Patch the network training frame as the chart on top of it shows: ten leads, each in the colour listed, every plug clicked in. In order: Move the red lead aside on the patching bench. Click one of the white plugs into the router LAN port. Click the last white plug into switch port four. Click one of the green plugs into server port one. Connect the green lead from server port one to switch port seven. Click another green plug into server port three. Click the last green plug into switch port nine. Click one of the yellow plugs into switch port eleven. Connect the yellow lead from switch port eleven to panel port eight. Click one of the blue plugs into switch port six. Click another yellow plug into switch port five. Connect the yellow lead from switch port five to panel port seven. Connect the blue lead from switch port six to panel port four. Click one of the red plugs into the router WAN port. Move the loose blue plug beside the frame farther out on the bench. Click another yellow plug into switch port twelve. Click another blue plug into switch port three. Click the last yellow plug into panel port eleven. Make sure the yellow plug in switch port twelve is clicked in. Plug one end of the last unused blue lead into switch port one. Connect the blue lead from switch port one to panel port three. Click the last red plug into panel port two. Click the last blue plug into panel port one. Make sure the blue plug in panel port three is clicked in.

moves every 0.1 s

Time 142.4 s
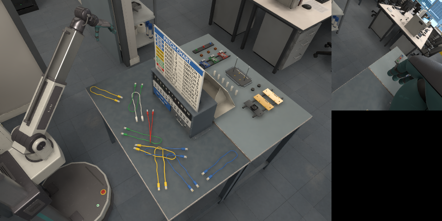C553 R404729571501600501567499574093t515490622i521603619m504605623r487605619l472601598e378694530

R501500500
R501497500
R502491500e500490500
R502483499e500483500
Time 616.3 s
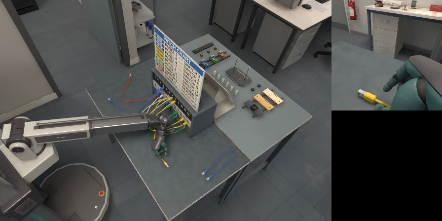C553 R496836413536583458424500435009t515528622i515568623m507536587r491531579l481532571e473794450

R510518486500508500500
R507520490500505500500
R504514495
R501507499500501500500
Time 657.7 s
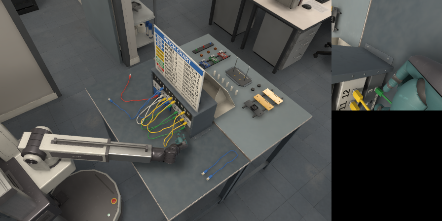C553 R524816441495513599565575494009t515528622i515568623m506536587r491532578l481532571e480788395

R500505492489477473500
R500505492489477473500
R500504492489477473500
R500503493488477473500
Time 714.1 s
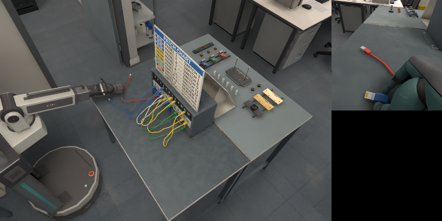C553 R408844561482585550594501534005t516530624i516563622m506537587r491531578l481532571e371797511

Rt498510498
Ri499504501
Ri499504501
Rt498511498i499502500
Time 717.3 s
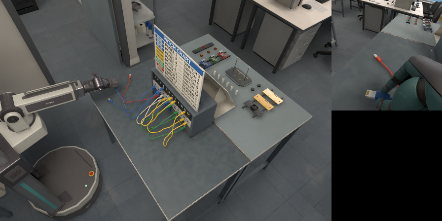C553 R401822552477590537584499554000t516537624i517560622m507532570r492529564l483531556e369777504

R518454480496513499500t504531484i505471487
R525459481498522500500t504534482i506468486
R528464483499527500500
R529468484500529500500
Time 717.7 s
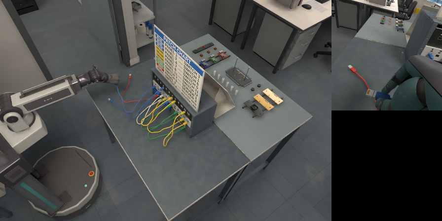C553 R410803543488591539596501529000t516538623i516560622m507532570r492529564l483531556e368761502

R530469485500529499500
R530470484499529499500
R533474483500529499500
R537479481501530499500
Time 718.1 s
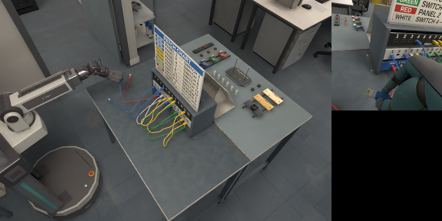C553 R424791536505591541599500487000t516538623i516560622m507532570r492529564l483531556e371751505

R541486477502530498500
R545492475503529497500
R547495474503529497500
R548496475503529497500
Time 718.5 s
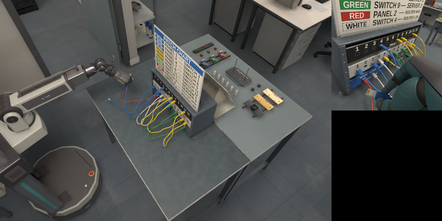C553 R443786525524589539584500446000t516538623i516560622m507532570r492529564l483531556e383748508

R550499477504528497500
R553504482504526498500
R554511489504523499500t505533483
R554516496504519499500
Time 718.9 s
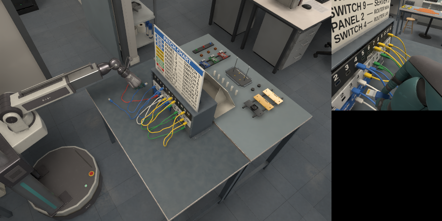C553 R465787517539586533559504419000t516538623i516560622m507532570r492529564l483531556e404749512

R546519505503512499500
R535519511501506499500
R520511509
R507504504
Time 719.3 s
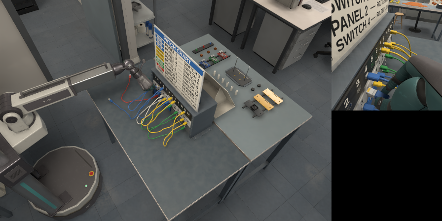C553 R481794520543585530549506413000t518538624i516560622m507532570r492529564l483531556e419755518

R500500500500500500500t501530485i505471488
Rt500521491i503480493m500500499r500500498l500499500
Rt499516493i502484495
hold
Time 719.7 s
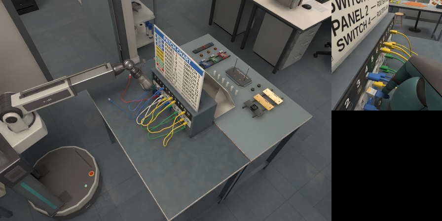C553 R481794520543585530549506413000t518537624i516560622m507532570r492529564l483531556e420755518

R501500501l501500501
R502500501500498500500
R503500500501494501500
R504500500501491502500
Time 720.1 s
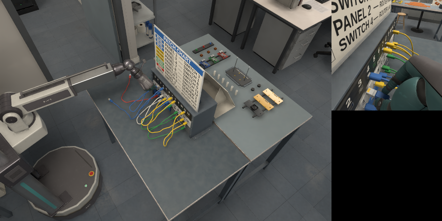C553 R481795520543585531551506414000t518537623i516560622m507532570r492529563l483531556e420755517

R504499500501490502500
R503499500501492502500
hold
R501500500
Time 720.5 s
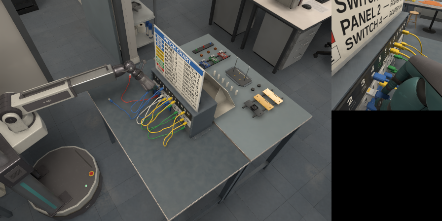C553 R482794520536586537561509421000t518537623i516560622m507532570r492529563l483531556e421754513

hold
hold
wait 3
R502500502499502500500
R505500504498503500500
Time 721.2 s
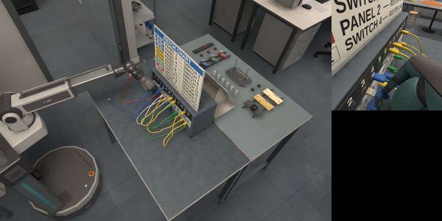C553 R482794520536586537561509421000t518537623i516560622m507532570r492529563l483531556e422754514

R505499504498502500500
R503499503
R501500502
R500502502
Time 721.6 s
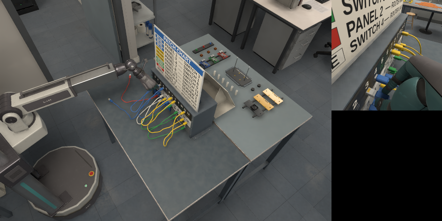C553 R484794522537586535559507419000t518537623i516560622m507532570r492529563l483531556e423754516

R501503500
R503502498
R503499499
R501497501
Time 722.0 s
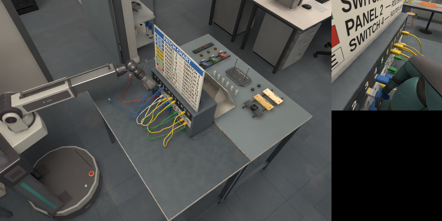C553 R485795521537586535559507419000t517537623i516560622m507532570r492529563l483531556e424754516

R500496502t500518493i503482494
R500497503t500517494i503483495
R500501503
R500504502
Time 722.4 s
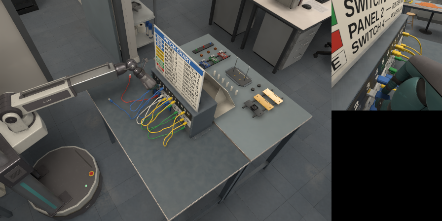C553 R485794522537586534559507419000t517536624i516560622m507532569r492529563l483531556e424753516

R502503501t500519493i503483495
R503502500t501523491i503480493
R502501501t502526489i504477492
R502499502t502529487i505474490
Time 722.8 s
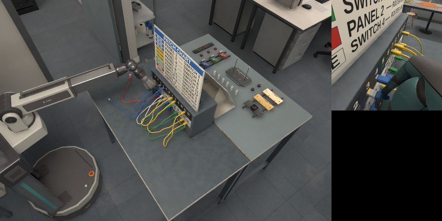C553 R485795522537586535559507419000t517536624i516559622m507532569r492529563l483531556e424754516

Rt503532485i506472488
R501500502t503535482i506470486
hold
Ri506469486
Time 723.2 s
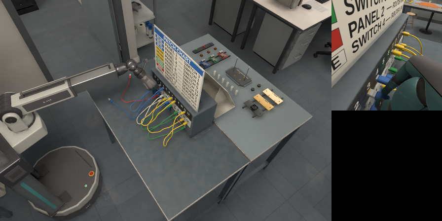C553 R485794522537586535559507419000t517536624i516559622m507532569r492529563l483531556e424754516

hold
hold
R501499503499502495500
R501499503499504489500t506543473i509460477m500500501
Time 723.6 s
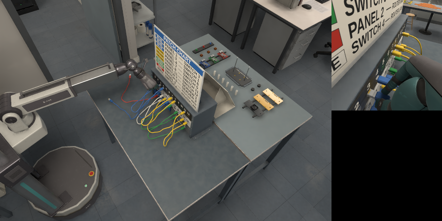C553 R485794522540585534558505419000t516537624i516559622m507532569r492529563l483531556e423754517

R500501502507503481500t507545471i510458475
R500504500516502474500i510458474
R500505499520501471500i510457474
R501505500519501472500
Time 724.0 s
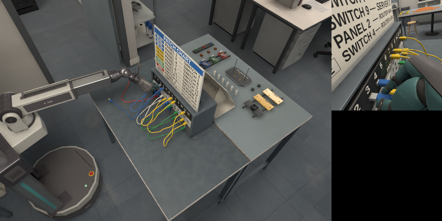C553 R485794522566560545556501417000t514537623i516559622m507532570r492529563l483531556e412767512

R502503502513501483500
R504501504507501494500t509547468i509458475
R505499505504502500500
R505499507503502502500
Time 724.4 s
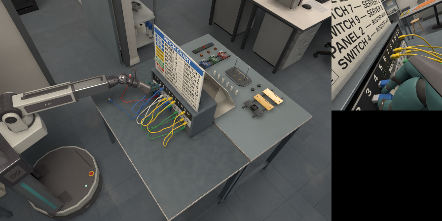C553 R485794523574544551554505416000t512539623i516561622m507533570r492529563l483531556e409774511

R505500508503502502500
R504501508504502502500
R505502507503501501500
R507502505502501501500
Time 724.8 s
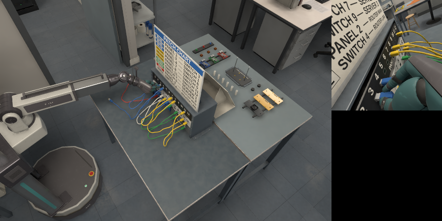C553 R486794524575544550551511415000t511543621i516564622m507533570r492529563l483531556e410772513

R508501504502500501500t511541471i510453474m500500499
R509501503502500501500
R508500505
R507500508
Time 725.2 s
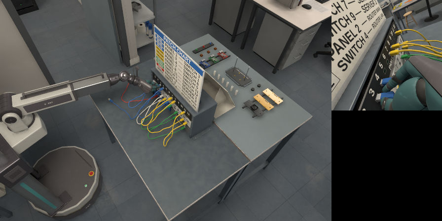C553 R486794524574544550550514414000t509543621i515564622m506533570r492529563l483531556e411771513

R506501509
R506503510
R507503507
R507502504
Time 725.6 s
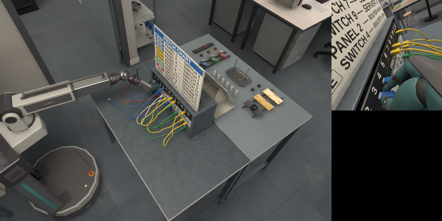C553 R487794525575544550550513414000t510544621i515565623m506533570r492529564l483531556e412772514

hold
R505502503
hold
hold
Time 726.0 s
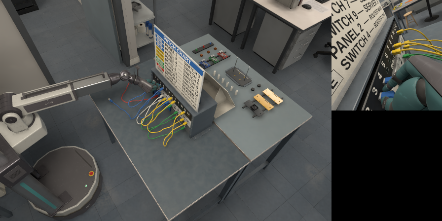C553 R487794525574544550550513414000t509544621i516565623m506533570r492529564l483531556e412772514

R504502500495496496500
R503502497491494493500
R501502496493496495500
R500501496
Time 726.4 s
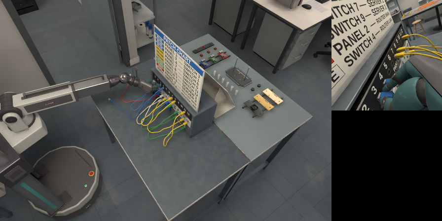C553 R487794525574544551556502417000t512543621i516565623m506533570r492529564l483531556e410774512

R500501496
hold
hold
hold
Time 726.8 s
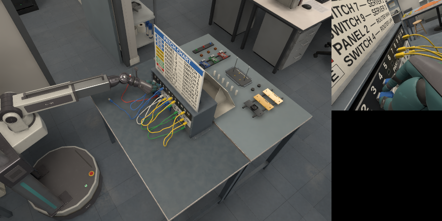C553 R487794525574543551556502417000t512543621i516565623m506533570r492529564l483531556e410775512

hold
hold
hold
R500499496i509455476r499500499l500500501
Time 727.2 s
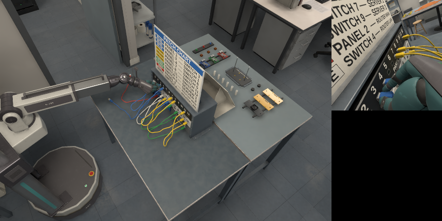C553 R487794525574543551556502417000t512543621i516564623m506533570r492529564l483531556e410775512

Rt508530482i507463484m500500502r499500503l500501504
R499499496t504506495i502484496m500501509r499501509l500500505
R498498495t503488500i500501500m500502513l500500511
R497497496t502486500i499505501m500501508l499501511
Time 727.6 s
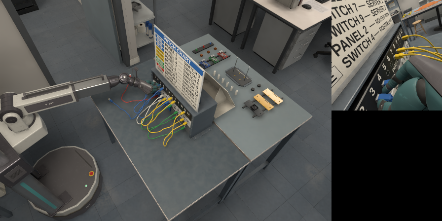C553 R487794523574544551555502417000t514535622i516563622m507534581r491530572l483531564e410774511

R494495496t502488500i499507501m500503508r500501503
R486490494499499500500t501493500i499504500m500501503r500501503l500502505
R477488495498497501500t500499500i500501500m500502504r500501503
R466499509495491503500r500501503
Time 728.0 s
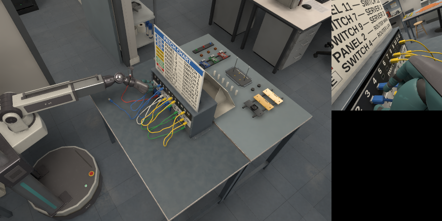C553 R481790521573545552557501418011t515526622i515568623m507536585r492531576l481532570e403771508

R459515525492485505500
R459524534491482505500t500501500
R462528539491481505500
R465530540492481505500
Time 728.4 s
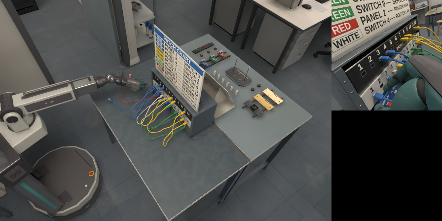C553 R460801537553558562578496437010t515527622i515568623m507537586r492532578l482532570e389775510

R466531541492481505500
R466531541492481505500
R466531541492481505500
R466530541492480505500
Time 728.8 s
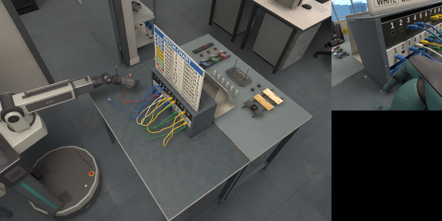C553 R444815555532568566592495461010t515527622i515568623m507537586r492532578l482532570e381781517

R466531541492480505500
R466531542492481505500
R467530541492481505500
R471528536493483505500
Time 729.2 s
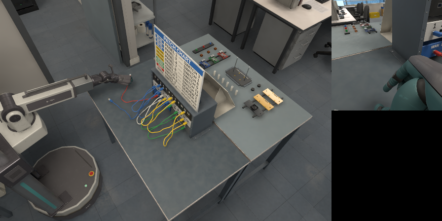C553 R428828572509577563599498488010t515527622i515568623m507537586r492532578l482532570e376788526

R476522530495486504500
R486513518497491502500
hold
hold
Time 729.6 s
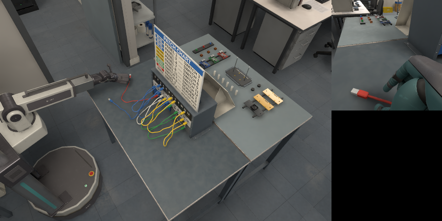C553 R423833578501580560600499498010t515527622i515568623m507537586r492532578l482532570e375791531

R501500500500500501500
hold
hold
R504506511
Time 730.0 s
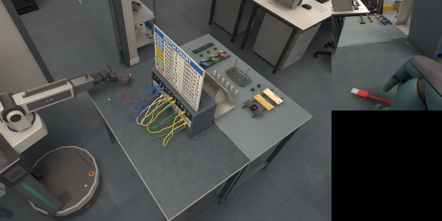C553 R423833579501580560600500498010t515527622i515568623m507537586r492532578l482532570e375791531

R507511522500501500500
R509513526
R508513524500501500500
R506517520
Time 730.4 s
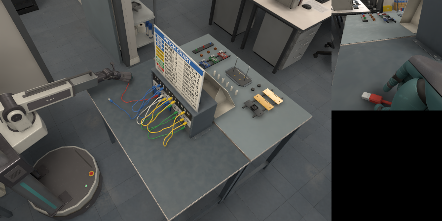C553 R426838588501580560600500497010t515527622i515568623m507537586r492532578l482532570e379795540

R504520515500501500500
R503515507
R502507502
hold
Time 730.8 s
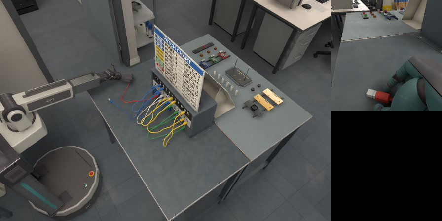C553 R427844592502580560600500497010t516527622i515568623m507537586r492532578l482532570e380800544

R500503500
hold
Rt498501500i500498500
Rt500511497i502488498m500499498r500499497l501499498
Rt501522492i503477494m500498496r500499496l501499496
Rt502530487i505471489m500498496r500499496l502499496
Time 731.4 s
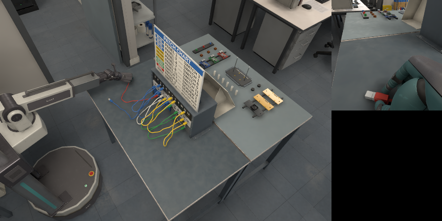C553 R427844592502580560600500497000t517535620i516559622m507536584r492531576l482532568e380801544

R501503500t501520491i503480492m500498496r500499496l502500496
Rt502521491i504478492m500498496r500499496l502500496
R501498500t502522490i504477491m500499496r500499496l501499496
R501492500m500499496r500499496l501499496
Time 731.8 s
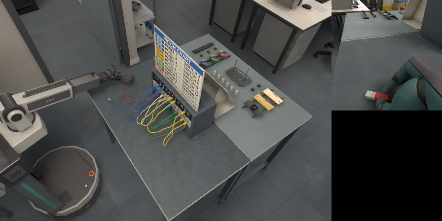C553 R427844592502580560600500497000t517536620i516559622m507534580r492530572l483531564e380801544

R501483500t502524490i505475490m500499496r500499496l500499496
R501477500t501515495i502483494m500499496r500499496
R501478500t500511497i501488496m500499496r500499496l500500497
R500483500t501511497m500499496r500500496
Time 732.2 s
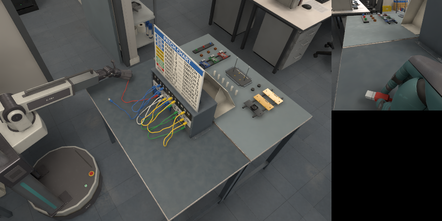C553 R427836592502580560600500496000t516535621i516559622m507532574r492528567l483530558e380793544

R500491500t501512496m500500496r500500496l501501498
Ri502488497
R501500500
hold
